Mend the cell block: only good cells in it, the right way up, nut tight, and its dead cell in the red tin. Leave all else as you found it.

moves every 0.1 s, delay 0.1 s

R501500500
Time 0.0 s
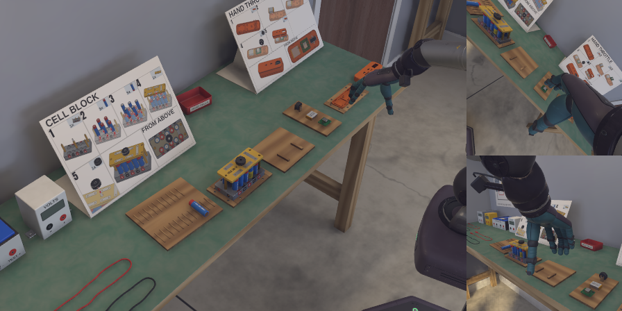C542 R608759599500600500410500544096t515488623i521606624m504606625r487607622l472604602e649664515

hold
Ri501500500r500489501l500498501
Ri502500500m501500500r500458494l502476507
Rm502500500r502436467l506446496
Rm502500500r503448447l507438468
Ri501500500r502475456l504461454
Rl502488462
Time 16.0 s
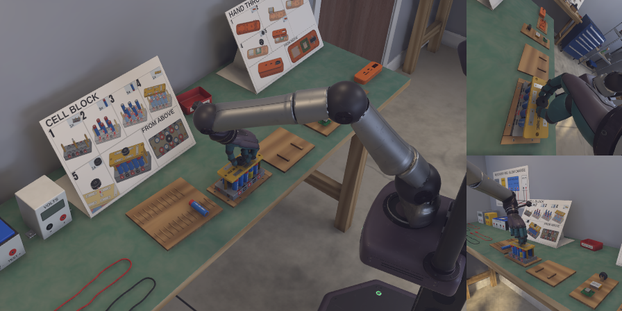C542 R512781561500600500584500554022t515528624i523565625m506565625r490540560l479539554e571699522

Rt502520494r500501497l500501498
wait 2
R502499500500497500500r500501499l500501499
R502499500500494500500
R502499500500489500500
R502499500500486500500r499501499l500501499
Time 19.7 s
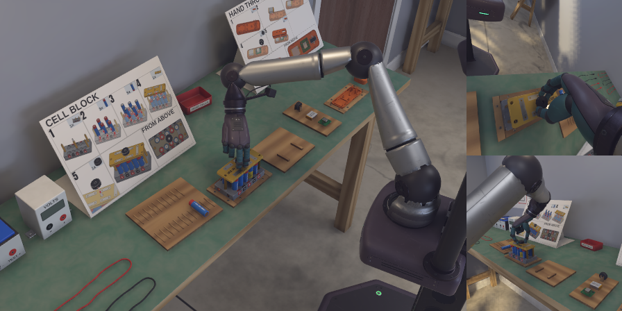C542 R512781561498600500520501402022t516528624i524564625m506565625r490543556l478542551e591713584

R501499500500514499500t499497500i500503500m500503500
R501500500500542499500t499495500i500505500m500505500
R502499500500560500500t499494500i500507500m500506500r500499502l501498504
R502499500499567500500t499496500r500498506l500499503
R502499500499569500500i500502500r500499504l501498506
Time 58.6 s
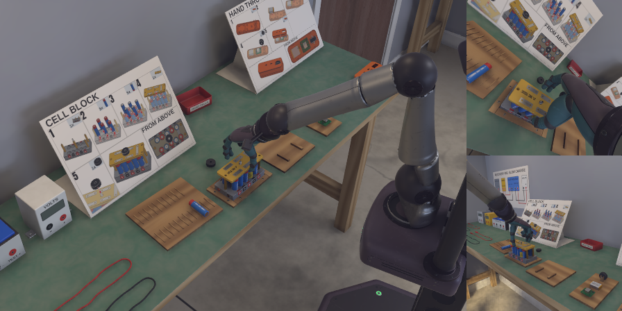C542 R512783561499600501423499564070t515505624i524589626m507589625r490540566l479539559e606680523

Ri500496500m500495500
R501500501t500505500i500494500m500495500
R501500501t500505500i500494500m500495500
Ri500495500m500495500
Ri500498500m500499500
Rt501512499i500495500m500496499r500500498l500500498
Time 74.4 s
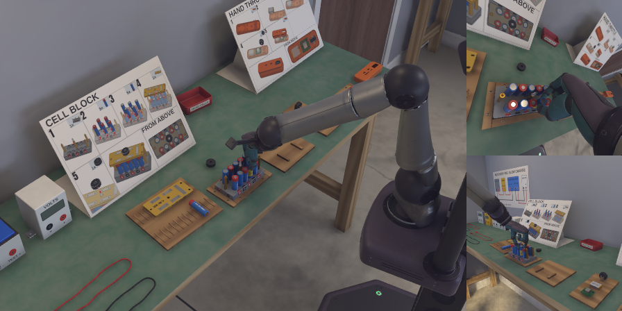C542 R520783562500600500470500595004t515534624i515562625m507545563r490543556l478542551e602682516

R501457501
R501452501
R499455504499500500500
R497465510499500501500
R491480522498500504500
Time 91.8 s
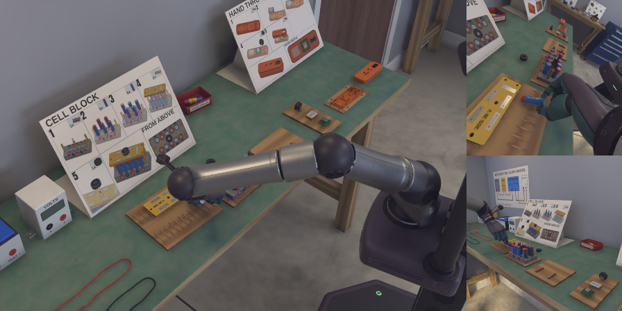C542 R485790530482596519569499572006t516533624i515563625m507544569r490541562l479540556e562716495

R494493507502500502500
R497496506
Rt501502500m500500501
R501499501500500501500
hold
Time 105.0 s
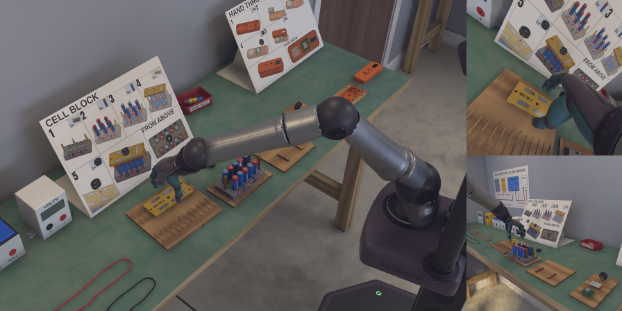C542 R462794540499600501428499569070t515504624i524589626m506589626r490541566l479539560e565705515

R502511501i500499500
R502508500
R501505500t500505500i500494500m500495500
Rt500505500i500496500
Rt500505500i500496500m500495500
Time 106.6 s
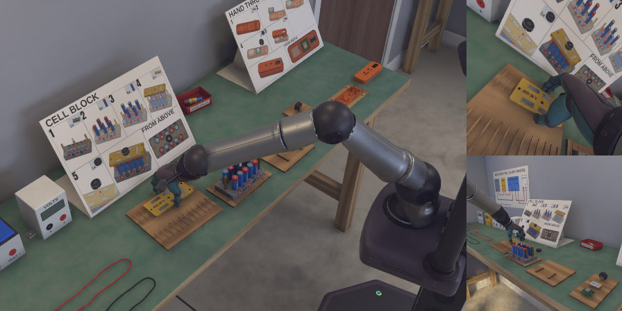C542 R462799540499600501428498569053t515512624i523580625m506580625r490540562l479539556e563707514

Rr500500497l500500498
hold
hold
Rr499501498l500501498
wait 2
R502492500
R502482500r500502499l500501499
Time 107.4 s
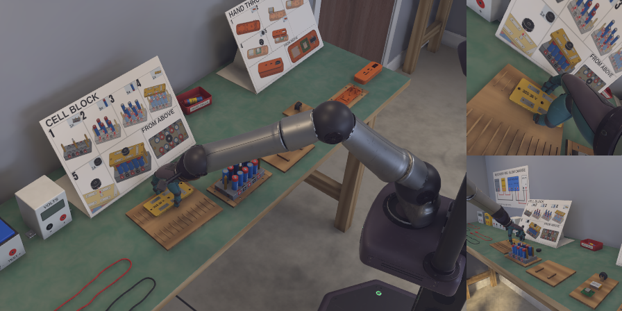C542 R462799540499600501428498569053t515512625i523580625m506580625r490540557l479540552e563707514

R502464500
R504450502
R512444505
R523448510500499500500
R542464517499498500500
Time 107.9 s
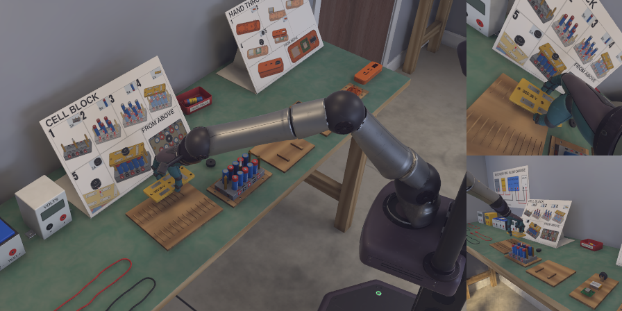C542 R465780541498600501428498569053t515512625i523580625m506580625r490542556l478541551e572699516

R558481525
R570494529500497500500
R574499530
R573500529500497499500
R570500528
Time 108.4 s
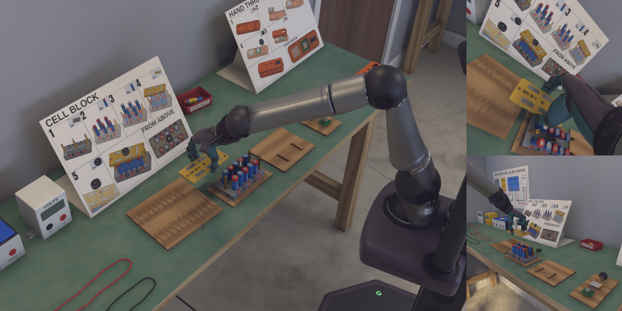C542 R490775552498600501425498566053t515512625i523580625m506580625r490542556l478541551e590686520

R559500524500498499500
R547501519500498500500
R530505512
R518508507
R508508503
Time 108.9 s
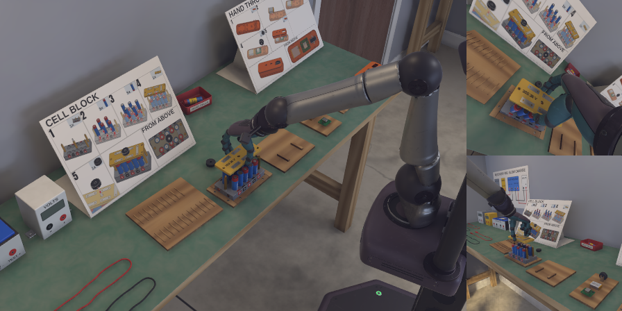C542 R511776560498600501423498564053t515512625i523580625m506580625r490542556l478541551e608680524

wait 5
Rt502522497i500490499m499490498r500501500l500501500
hold
hold
hold
R501501500
R501503501
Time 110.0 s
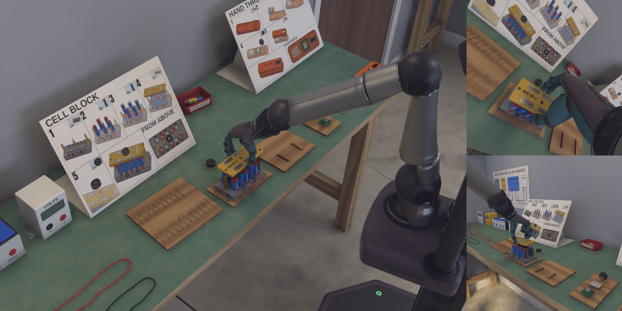C542 R512778561498600501423498564053t515512625i524580625m506580625r490543556l478542551e608680524

R501505501500501500500
R501506501
R501506500
R501506500
R501506500
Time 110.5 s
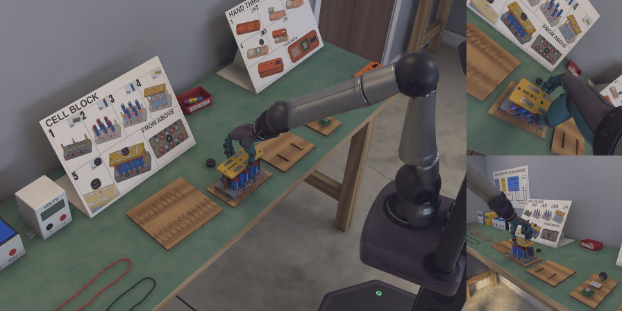C542 R512781561499600501424498565053t515512625i524580625m506580625r490543556l478542551e607680523

R501506500
R502506500
R502505500
hold
hold
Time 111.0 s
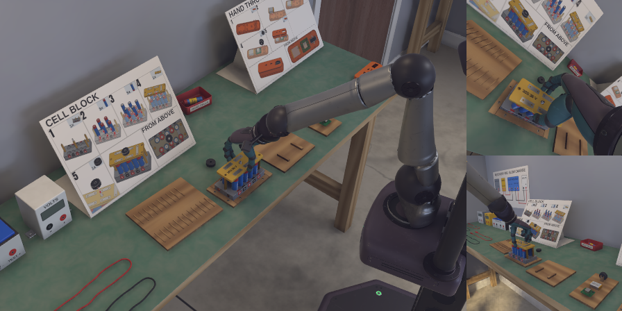C542 R512784561499600501424498565053t515512625i524580625m506580625r490543556l478542551e605681523

hold
Rt502517498i499492499m500492499
Rt500506500i500497500m500497500
Rt500499500i500501500m500501500
Rt500497500i500503500m500503500
Rt500495500i500505500m500505500
Rt500493500i500508500m500508500r500499502l500498503
Rt500495500i500506500m500505500r500498506l500499503
Rt500498500i500503500r500499504l501498506
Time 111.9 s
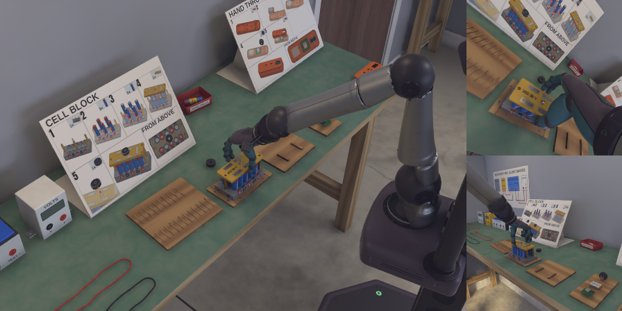C542 R512784561499600501424498565064t515507625i524586626m506586626r490543556l478542551e605681523

Rr500499503l501499503
Rr500500502
R501498501l500500502
R501490501r500500502
R500481501500499500500t500505500i500495500m500494500r500499504l500499503
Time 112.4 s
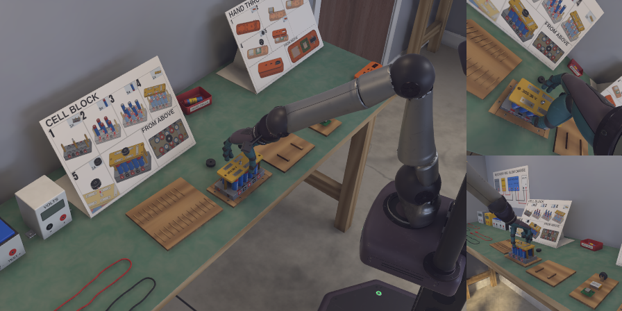C542 R512783561499600501424498565069t515505625i524589626m506588626r490541563l478540557e605681523

R497475504499494500500t500511500i500489500m500488500
R491474508499488500500i500489500
R484482515500480500500t500508500i500496500m500494500
R478490520500473500500t500502500i500497500
R473497525500468500500t500498500m500499500
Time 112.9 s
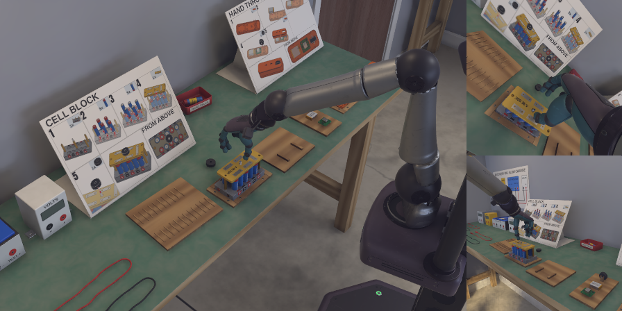C542 R508775564499600500414499552047t515516625i524579626m506577626r490540566l478539559e608680527

R471500527500465500500t500503499i500495499m500496499r500500499
R470504527500464500500t500501499i500499499m500499499r499500500
R469513527499463500500t500502500
R471524526499465501500i500501500m500502500r500500501
R479536520499474501500
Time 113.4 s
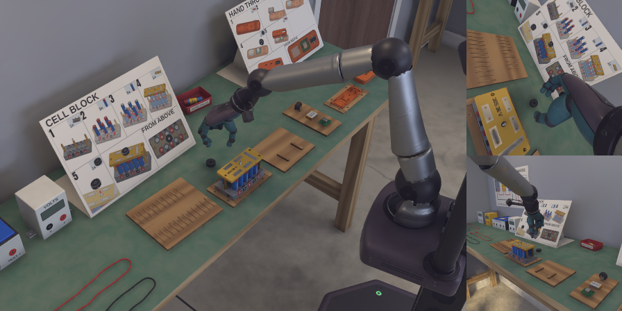C542 R495777575501600500400501502044t515517624i524576625m506576625r490540566l478539559e599686548

R489540512499484501500
R496533504
R500522501
R501511499
hold
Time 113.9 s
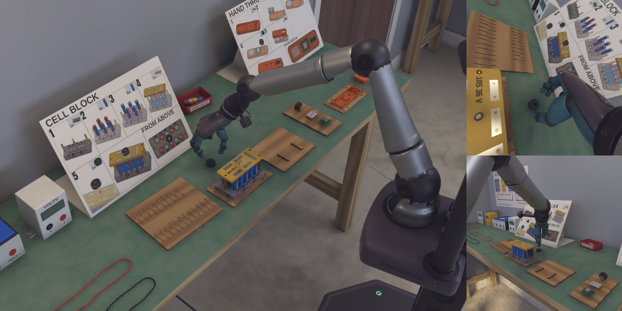C542 R490791579500600499402500482044t515517625i524576625m506576625r490540566l478539559e591696564

hold
hold
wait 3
R501506500
R501513499501500500500
R501518499
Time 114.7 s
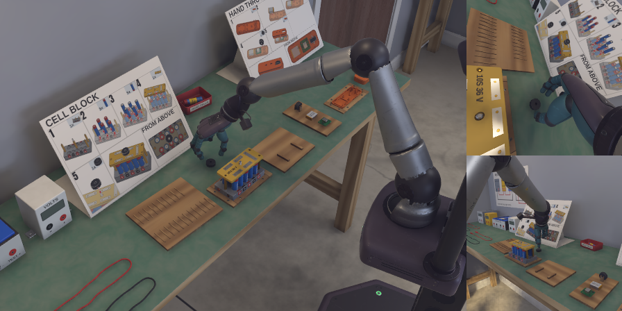C542 R491793579500600499402500483044t515517625i524576625m506576625r490540566l478539559e591697565

R501518499
R501515499
R501512499t500506500i500496501m500495501
R501508500m500495501
Ri500496500m500495500
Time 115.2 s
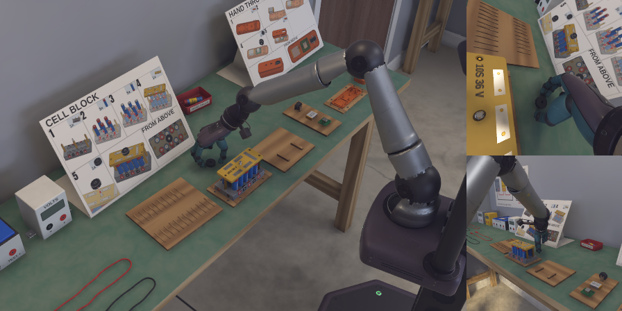C542 R490800579500600500402500483040t515519625i524574625m506574626r490540566l478539559e588699567

Rt500505500i500494500m500494500
Rt500505500i500494500m500494500
Rt500505500i500495500m500494500
Rt500505500i500494500m500494500
Rt500501500i500494500m500496500
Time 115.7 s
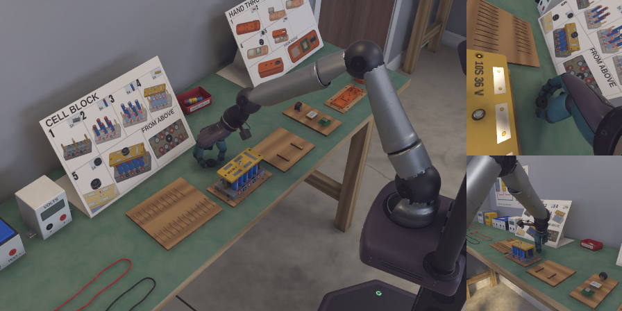C542 R491801579500600500402500483025t515526625i524567626m506566626r490540566l478539559e588700568

Rt500502499i500499499m500498499
Rt500510498i499497499m500496498r500500499
Rt501517495i499495498m500494497r500500497l501501497
Rt502520494i499492497m500492496
Rm500491496r500500497
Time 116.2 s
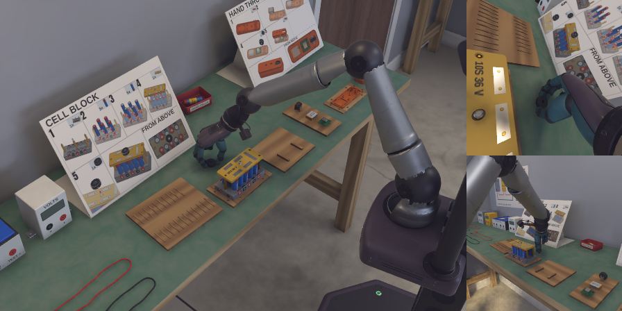C542 R491801579500600500402500483022t515528624i524565626m506565626r490540565l479539558e588700568

Ri498490497m500490496r500500497l501501498
Rt501517495r500500497l500500498
Ri498491498r500500497l500500498
Rr500500497l500500498
hold
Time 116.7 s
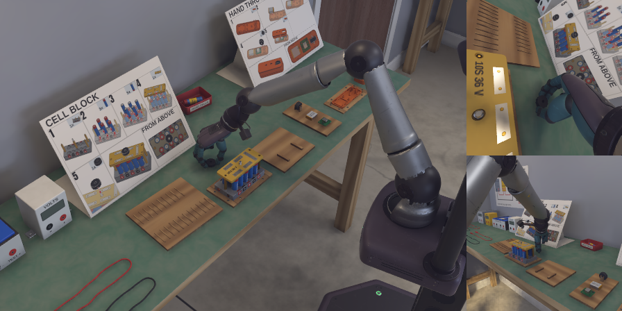C542 R491801579500600500402500483022t515528624i524565625m506565625r490540560l479540554e588700568

Rr500501497l500501498
hold
hold
R501491500500497500500r500501499l500501499
R501481499500493500500
R501463500500482500500
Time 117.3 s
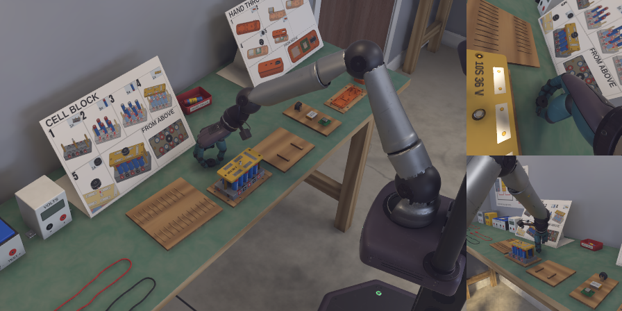C542 R491800579500600500402500482022t515528624i524565625m506565625r490541557l478541552e588700568

R502449499500471500500r499501499
R505445498500462500500
R508451495499459500500
R513463491499458500500
R517474487499458500500
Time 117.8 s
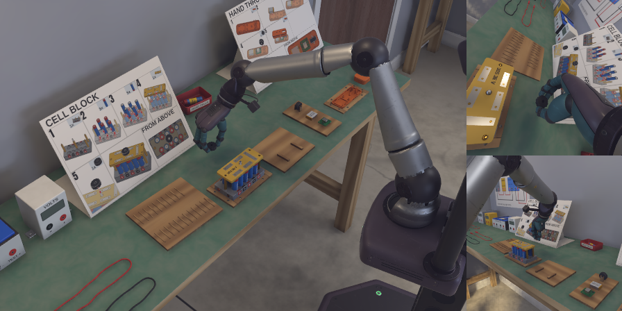C542 R492781578500600501418500443022t515528624i524565625m506565625r490542556l478542551e592700572

R521483484499457500500
R523490481499456500500
R527495478500454499500
R529498475500451499500
R530499475500452499500
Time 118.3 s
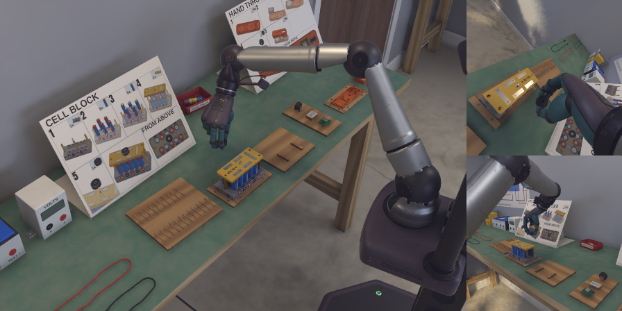C542 R501773570500600500476500403022t515528624i524565625m506565625r490542556l478542551e588706576

R528500478499455499500
R523501482499463499500
R518504485499472499500
R512508490500482499500
R508511494500489500500
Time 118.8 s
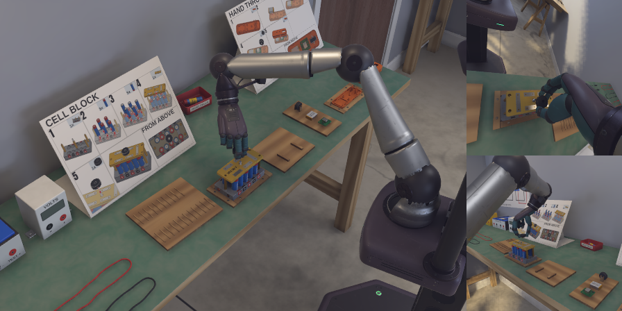C542 R511774562500600500532500405022t515528624i524565625m506565625r490542556l478542551e584708575

R504509497
R502505499500498500500
hold
hold
hold
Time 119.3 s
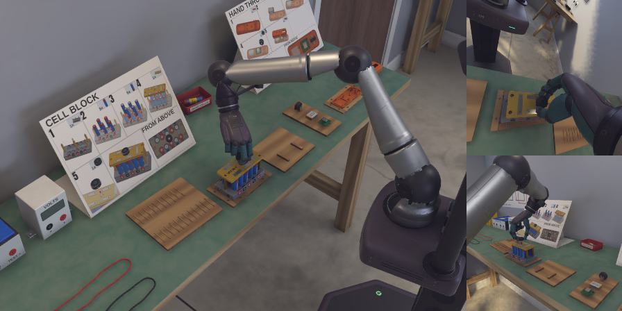C542 R512777561500600500539500408022t515528624i524565625m506565625r490542556l478542551e584709576

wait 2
R501500500
R501501500
R501503500
R501504500
R501504500
R501504500
R501504500
